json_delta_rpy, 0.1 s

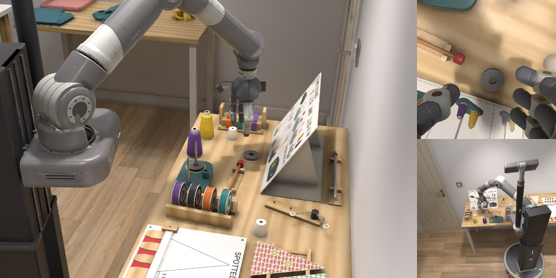R 532 434 147, -1 -1 -100, -11 99 -1, 68, tips 0 -46 176, 30 44 178, 0 45 178, -30 44 178. Base. Camera 416 -1146 1010, 0 86 -51, 100 1 1

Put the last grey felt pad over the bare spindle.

{"arm": {"position": {"x": 9.1, "y": 3.5, "z": -12.5}, "rotation": {"roll": 0.0, "pitch": 0.0, "yaw": 3.4}, "grip": 0.45}}
